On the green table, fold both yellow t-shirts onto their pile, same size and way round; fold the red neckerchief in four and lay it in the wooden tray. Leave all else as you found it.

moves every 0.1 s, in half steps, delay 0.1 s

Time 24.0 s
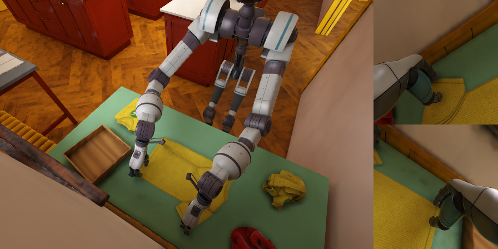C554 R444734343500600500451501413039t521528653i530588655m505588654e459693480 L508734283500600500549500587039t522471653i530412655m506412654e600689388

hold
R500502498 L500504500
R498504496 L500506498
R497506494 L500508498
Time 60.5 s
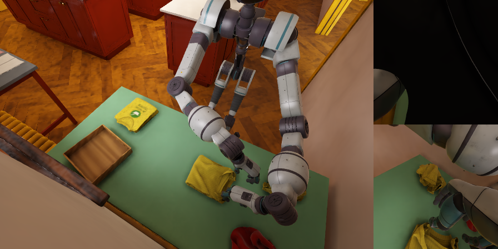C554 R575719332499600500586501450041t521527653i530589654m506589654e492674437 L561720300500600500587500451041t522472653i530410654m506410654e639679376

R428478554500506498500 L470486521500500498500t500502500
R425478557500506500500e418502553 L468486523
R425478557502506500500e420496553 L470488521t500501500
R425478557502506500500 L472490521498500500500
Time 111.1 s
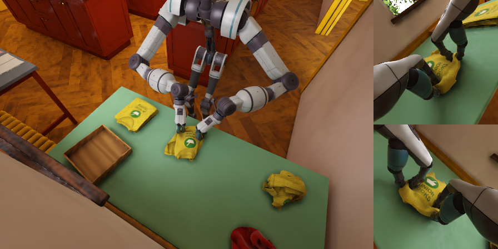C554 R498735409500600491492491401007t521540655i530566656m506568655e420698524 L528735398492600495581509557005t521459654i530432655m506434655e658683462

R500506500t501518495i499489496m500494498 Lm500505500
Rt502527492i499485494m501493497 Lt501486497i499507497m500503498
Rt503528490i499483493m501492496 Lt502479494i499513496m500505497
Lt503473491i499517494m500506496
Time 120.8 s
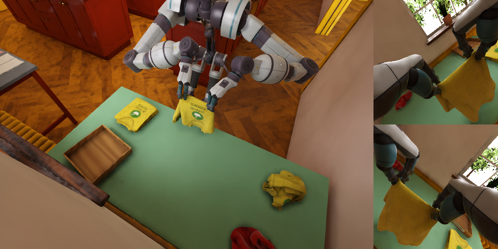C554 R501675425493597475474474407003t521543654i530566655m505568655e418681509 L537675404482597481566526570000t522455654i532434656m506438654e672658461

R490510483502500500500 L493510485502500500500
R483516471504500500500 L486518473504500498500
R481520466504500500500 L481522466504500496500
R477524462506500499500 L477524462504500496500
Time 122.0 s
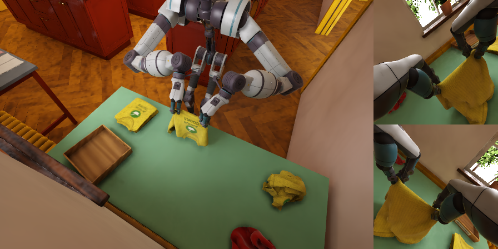C554 R491688407495599484473483405003t521543654i530566655m505568655e418682510 L527688387489599488568516571000t522455654i532434656m506438654e653675450

R481532468504500500500 L483532469504498498500
R481534468504500500500 L483532469504500498500
R483536467504500498500e500502502 L483536469504500496500
R481536470504500498500 L485534467
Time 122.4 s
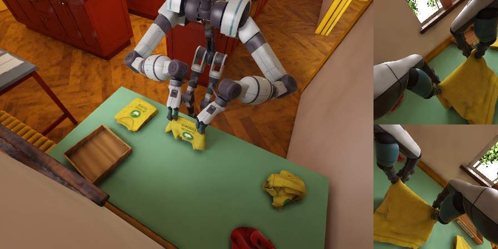C554 R487695401495599488473487405003t521543654i530566655m505567655e419683510 L523695381490599491568513572000t522455654i532434656m506438654e646679448

R483536471504500498500 L483534469502500496500
R483538471504500498500 L483538471504500498500
R483536469504500500500 L483536469504500498500
R481536470504500500500 L483536469502498496500
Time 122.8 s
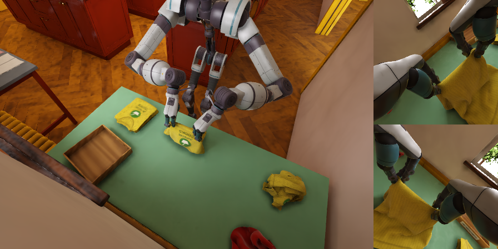C554 R484702395497600491473490404003t521543654i530566655m505567655e420684509 L520702375493600494569510572000t522455654i532434656m506438654e640682446

R483536469504498500500 L483536471502500496500
R481538472504500498500 L483536471504500496500
R481538472504500498500 L485534471504500496500
R483538471506500497500e507498493 L485536471504500496500
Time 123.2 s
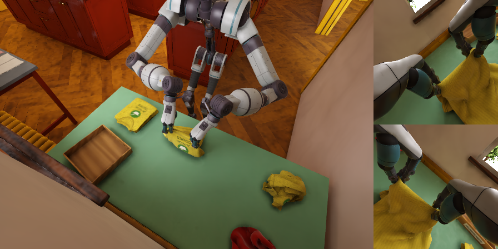C554 R481709389498600494473494404003t521543654i530565655m505567655e423685508 L516709369496600496569506572000t522455654i532434656m506438654e633685443

R483538471506500497500e507496491 L485538471504500496500
R483536471504500500500 L483538471
R484540473504500500500 L485538471502498496500
R484540473504500500500 L486536473502498496500
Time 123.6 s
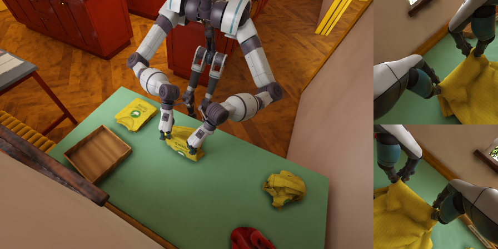C554 R478717384499600498473498404003t521543654i530565655m505567655e425684506 L513717363498600499569502572000t522455654i532434656m506438654e627687442

R484540473 L486536473502500498500
R484540473 L486538473
R486538473500500500500 L486538473
R484538473 L488538473
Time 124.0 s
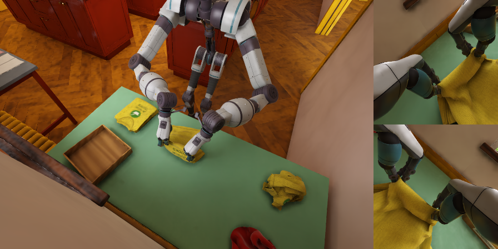C554 R475724378499600500473500404003t521543654i530565655m505567655e428685505 L510725358500600500569500572000t522456654i532434655m506438654e621689440

R484538475 L486538475
R486534479 L490532479
R491524485e504500496 L493524485
R495512492 L497512492
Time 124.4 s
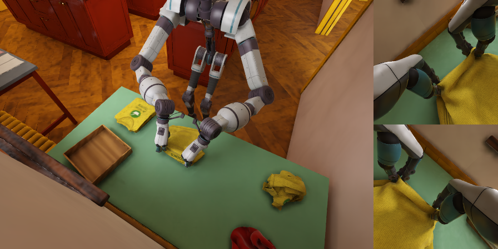C554 R472731374499600500473500404003t521543654i530565655m505567655e430686503 L508732354500600500569500572000t522456654i532434655m506438654e617691440

R498504498
hold
hold
hold
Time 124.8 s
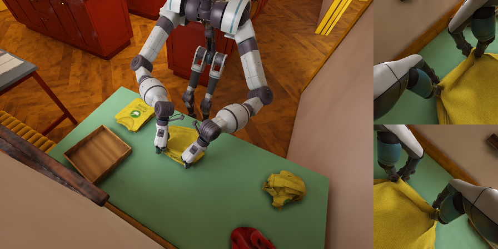C554 R472732373499600500473500404003t521543654i530565655m505567655e430686503 L507732353500600500569500572000t522456654i532434655m506438654e617691440

R498500496t502523492i499486495m501494497 L498502496t501478492i497514495m500504498
R495500492500500498500t501508496i500501499m501505499 L497502492t500493496i498499498m500492499
R493500491t501492499i500515501m501517500 L495500490t499510499i498484499m500484500
R491500489t500485499i499519500m501514499 L493498489500500498500t500517499i499479500m500480500
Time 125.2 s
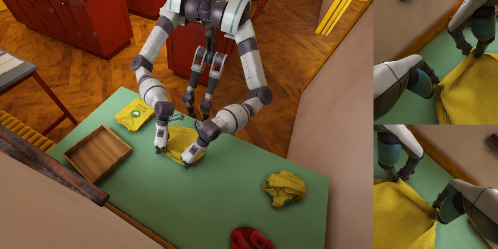C554 R471732372500600500473500404005t521543653i530568656m506571655e430686503 L507733352500600500569500572002t521455653i530432655m506434654e615691440

R493496491t500483500i499520499m500517499 L493496491t500519500i499481499m500484500
R497494492t500489500i500512498m500508500 L495496492t500511500m500488500
R500494496t500497500i500505499 L498494496t500503500i500497499
R500492498i501500500 L498492498
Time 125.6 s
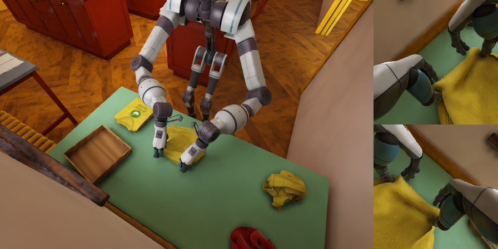C554 R470732371500600500473500404041t521527653i530588654m506588654e431685502 L506732350501600500569500572039t521473653i529412654m506414654e614691439

R498490498i500499500 L498488498
R498488498 L498488498
R498486498 L498486498
R500484498 L498484498
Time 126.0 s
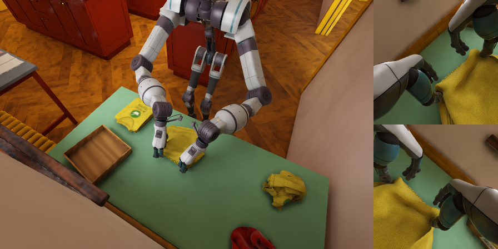C554 R470730370500600500473500404040t521528653i530588654m506588655e430684501 L506730350500600500569500572040t521472653i530412654m506412654e613690438

R500482498 L498480498
R500480498 L500480500
R500482500 L500482500
R500486500 L500486500
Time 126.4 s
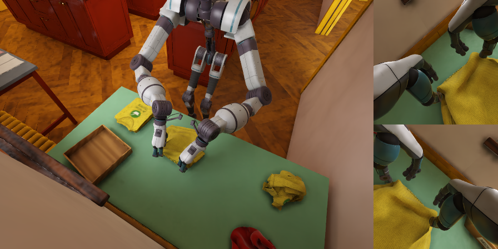C554 R470726370500600500473500404040t521528653i530588654m506588655e430683501 L506726350500600500569500572040t521472653i530412654m506412654e613689437

hold
hold
hold
hold
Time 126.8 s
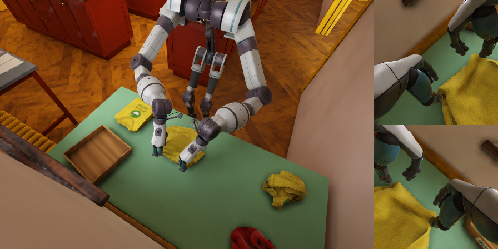C554 R470725370500600500473500404040t521528653i530588654m506588655e430682500 L506725350500600500569500572040t521472653i530412654m506412654e613688437

hold
R503482512 L509484507500498500500e514490499
R506464526 L518464519
R510442543500502500500e469488515 L529440534500498500500
R515434559500504500500e466490519 L536434547502498500500
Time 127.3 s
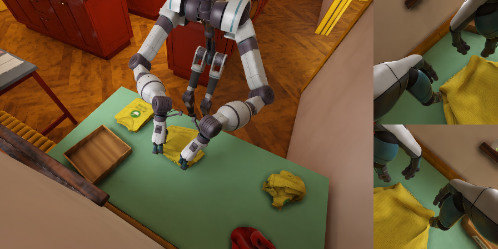C554 R471719374500600500473500404040t521528653i530588654m506588655e427681502 L508719353500600500568500573040t521472653i530412654m506412654e618686437

R518436569e466494523 L543436552502496500500
R518450571502504500500e472500525 L545448556502496502500
R519470575504504500500e476508528 L545470560502496500500
R521482576504506500500e479512530 L546482562502494500500
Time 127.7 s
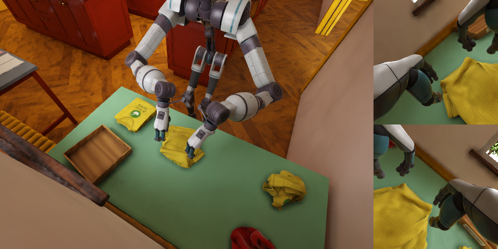C554 R474708388500600499470499405040t521528653i530588654m506588655e420682508 L517708364500600500566501575040t521472653i530412654m506412654e630683440

R523488582502506500500e479516532 L548488566502494500500
R526490586502506500500e481518534 L550490572502494500500
R526494592502506500500e483520536 L553492576502494500500
R526494590502506500500e485518533 L551494576502494500500
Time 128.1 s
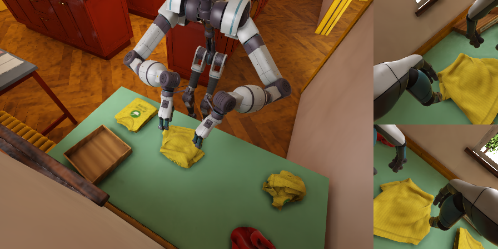C554 R479706405500600499466499406040t521528653i530588654m506588655e416685515 L527706378499600500563501578040t521472653i530412654m506412654e644680447

R521500578 L544500566
R517500559504502500500 L530502550502498498500
R509500529 L516500527
hold
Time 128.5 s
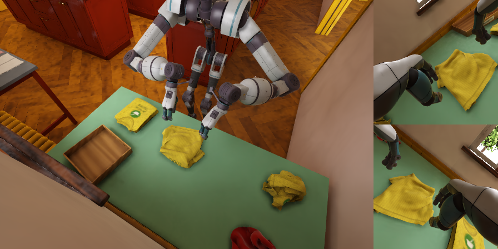C554 R483705417500600499464499407040t521528653i530588654m506588655e414688520 L534705388500600500561500579040t521472653i530412654m506412654e654677452

hold
hold
hold
R500508502 L497508508500498500500
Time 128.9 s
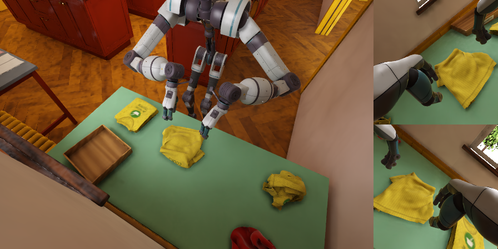C554 R483706417500600500464500407040t521528653i530588654m506588655e414688520 L534706388500600500561500579040t521472653i530412654m506412654e654677452

R500520500500498500500 L493520517500496500500
R500536496500496500500 L488536527500494500500
R499544492500492502500 L485546531500492500500
R501552494500492502500 L485552535500492500500
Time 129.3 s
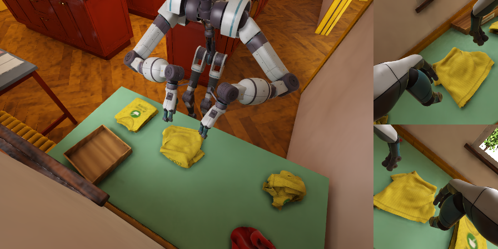C554 R483712417500600500467500406040t521528653i530588654m506588655e415690522 L532712393500600500558500582040t521472653i530412654m506412654e653680454

R501554494500492500500e498512518 L487554533500492500500
R501554494500492498500e498512518 L488552529500492500500
R499554494498492500500e498514518 L488554527500492500500
R499558494e504520518 L490558523500492500500
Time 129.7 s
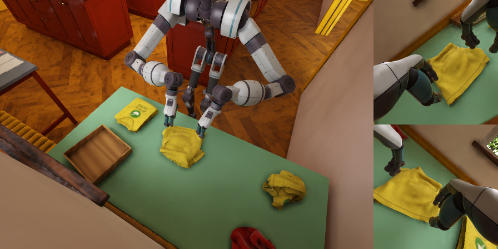C554 R483722415500600501472500404040t521528653i530588654m506588655e414693525 L529722399500600500553500585040t521472653i530412654m506412654e652686458

R499556494e507520515 L492558519500492500500
R499546494e507516511 L495546512498494500500
R502538498 L497538510500496500500
R500520498 L499520506
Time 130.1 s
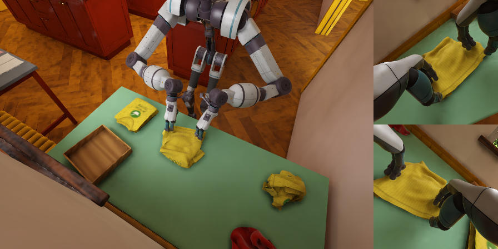C554 R483732414499600500473500404040t521528653i530588654m506588655e416696527 L528732402500600500549500587040t521472653i530412654m506412654e651691461

hold
L500500500
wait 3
R500504500 L500502500
R500506500 L500506500
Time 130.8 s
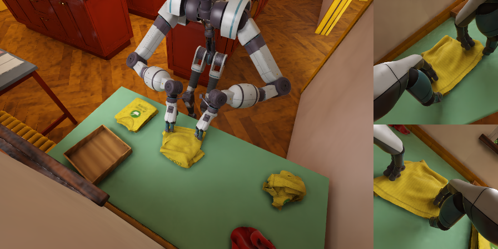C554 R483733414499600500473500404040t521528653i530588654m506588655e416697527 L528733402500600500549500587040t521472653i530412654m506412654e651692461

R500506500 L500508500
R500504500 L500506500
R500506500 L500506500
R500508500 L500506500
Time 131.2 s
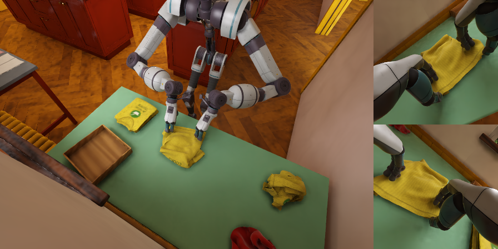C554 R483734414499600500473500404040t521528653i530588654m506588655e416697528 L528734402500600500549500587040t521472653i530412654m506412654e651692462

R500506500 L500506500
R500506500 L500506500
R500506500 L500506500
R500506500 L500506500
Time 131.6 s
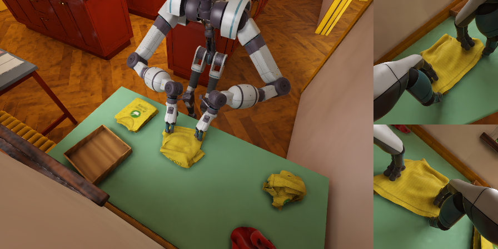C554 R483736414499600500473500404040t521528653i530588654m506588654e416698528 L528736402500600500549500587040t521472653i530412654m506412654e650693462

R500506500m500499500 L500506500
L500506500i500501501m500500501
hold
Lt500499500
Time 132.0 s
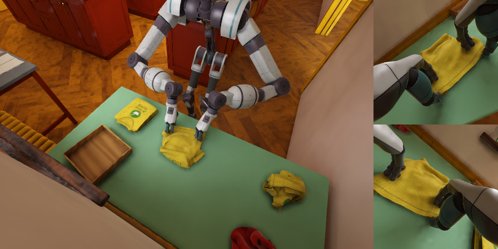C554 R483736414499600499473499404039t521528653i530588654m506588654e417698528 L528736402500600500549500587039t521472653i530412655m506412654e650693462

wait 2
R500504498t500503500i500497500m500497500 L500506498t500497500i500505500m500504500
R499504494t500504500i500496500m500495500 L497506494t500496500i500507500m500505500
R497506492t500504500i500496500 L497506492t500496500m500505500
R497506490t500504500i500496500m500496500 L497506492t500496500i500507499m500505500
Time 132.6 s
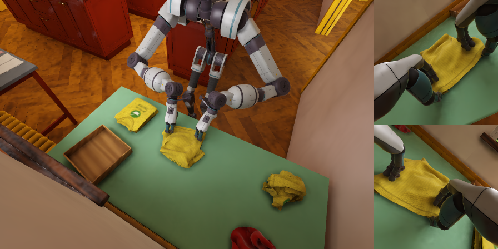C554 R483736414499600499473499404033t522531653i530585654m506584654e417698528 L527736402499600500549500587032t521469653i530417655m506416654e650693462

R497504492t500504500i500496500m500496500 L497506492t500496500i500507499m500505500
R497504492i500496500m500497501 L495506492m500505500
R497506490t500504500i500496500m500497501 L495506492t500496500i500505500m500504500
R497506490t500504500i500496500m500497501 L495506492t500496500i500504500m500504500
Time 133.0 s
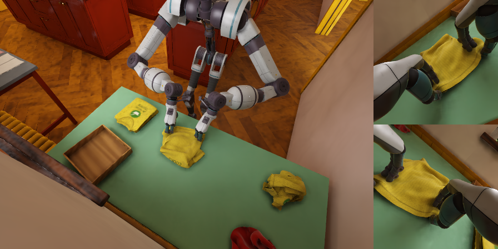C554 R482736412499600499473499404024t522535653i530579654m506579654e417698527 L527736400500600500549500587021t521465653i530424654m506423654e649694461

R499504490t500504500i500497500m500497501 L495506492t500496500i500504500m500504500
R499504490t499504500i500497501m500497501 L495506492t500496500i500504500m500504501
R497506490t499504500i500497501m500497501 L495506492t500495500i500504500m500503501
R497506490t500504500i500496500m500497501 L495506492t500495500i500504501m500504501
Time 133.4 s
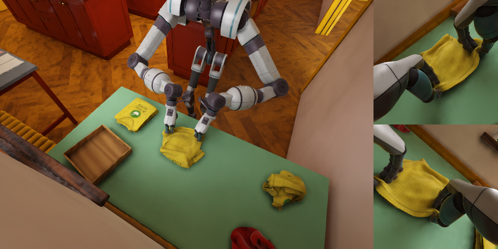C554 R482736411499600500473499404013t521539653i530574654m506573653e418698526 L526736399500600500549500587012t521462653i529430654m506428654e648694461

R497506490t500504500i500495500m500497501 L495506492t500494500i500504501m500504501
R497506490t500505500i500496500m500497501 L495506490t500494499i500504500m500504500
R497506492t500505500i500496500m500497501 Lt500493499i500506499m500505500
Rt500506499i500496500m500497501 Lt500498499m500505500
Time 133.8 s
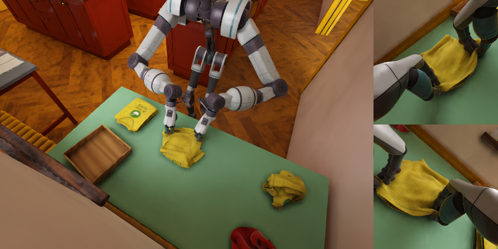C554 R482736409499600500473499404004t521543654i530568654m506567653e418697525 L525736397500600500549500587004t522459654i529435655m506433654e646695460

Rt500507499i500496500m499497501 Lm500505500
R500508498t500503499i500495500m499497501 Lt500494498i500502499m500501499
Ri500494500m500496501 Lt501488497i500505498m500501498
Rt500507498i500497499m501500500 Lt501482496i500508497m500503498
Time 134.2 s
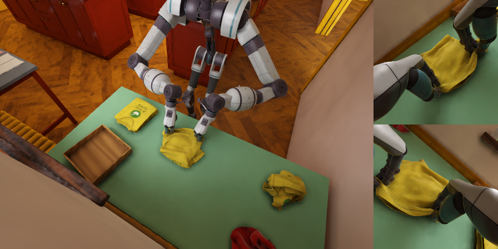C554 R481736408499600499473499404000t521543654i530565655m505563654e418697525 L525736397500600500549500587003t521460654i530437655m506436654e646695460

R500508500t501514496i500494497m500499499 Lt501481495i500510496m500504498
Rt502520494i499491496m500497498 L500506498
R500506500t502521494
hold
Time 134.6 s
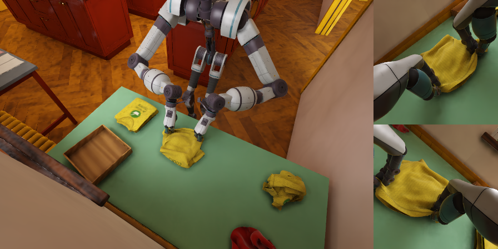C554 R481736408499600499473499404000t521542654i529562654m506561653e418697525 L525736397500600500549500587000t522458654i531437655m506436654e646695460

hold
Ri500491496
Rt502521494
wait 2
R498496500 L498496498498500500500
R496482500498500500500 L498484496496502502500
R494464499496502500500m501497499 L497466492494504503500
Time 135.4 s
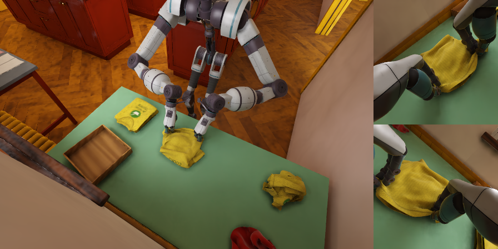C554 R481736409499600500473499404000t521543654i529562654m506561653e418697525 L525735397500600500549501587000t522457654i531437655m506437654e646694460

R492450497494502501500 L497452490494504503500
R493444495492504503500 L495444488492504505500
R492446495492504503500e489480491 L495446488492506505500
R493448493492504503500m500496498 L493448485492506505500
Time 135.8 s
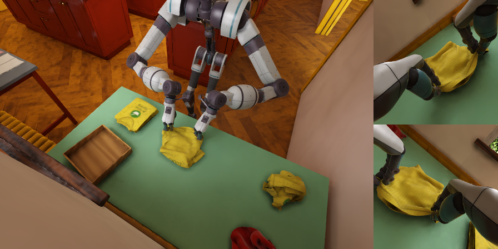C554 R480726408498600495471495404000t521543654i529562654m507561654e416694524 L524726395497600495552506585000t522457654i531436655m506437654e647691458

R493448491 L492448483494506505500
R495450488496502500500 L492450481496506502500
R493448487494504503500 L492448479494506503500
R491450487494506503500 L490450477494504505500
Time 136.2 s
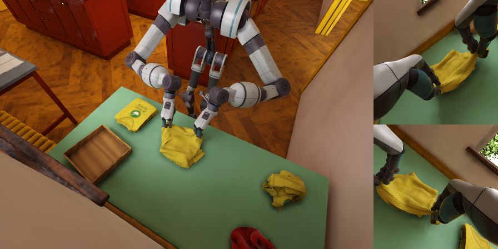C554 R478715405497600491469491405000t521543654i529562654m506561654e415691521 L522715391494599491555510583000t522457654i531436655m506437654e647688455

R491450487494506503500e496478482 L490452475496504504500
R490452483494504503500e494476480 L489450471496506504500
R490454481494504503500e496476480 L487452469496506502500
R490460483496504502500 L485458469494506503500
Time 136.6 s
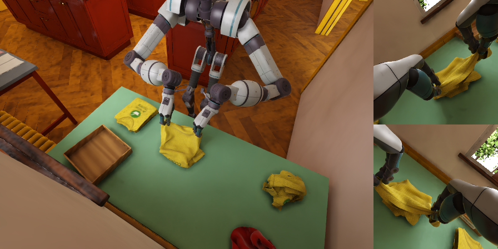C554 R476705402495599487466486407000t521543654i529562654m506561654e415687518 L520705385491599488558515580000t522457654i531436655m506437654e644686451

R490458481496504502500 L483460467494506503500
R490464479496504500500 L483466467496506502500
R488468477498504500500 L481468466
R486470475 L479470464500504502500
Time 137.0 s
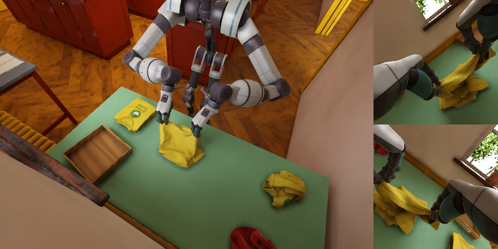C554 R474698398494599484463483408000t521543654i529562654m506561654e415683514 L517698379490598486561517578000t522457654i531436655m506437654e640684447

R484470473500504500500 L476470460500504502500
R484474473 L478472458500504500500
R483474471500504500500 L476476456500504500500e463486471
R483476469 L474478454500504500500
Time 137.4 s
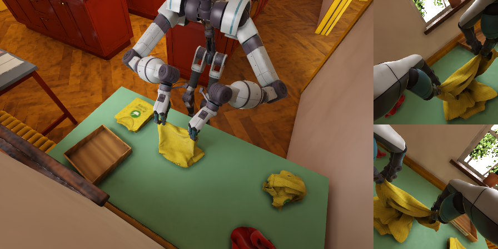C554 R471692393494599485461484409000t521543654i529562654m506561654e416680510 L512692371489599487563517576000t522457654i531436655m506437654e632682441

R481480468498504500500 L474478452498504500500
R484486473e501482486 L476484460498504500500
R488490481 L483490469
R495494490 L491494485
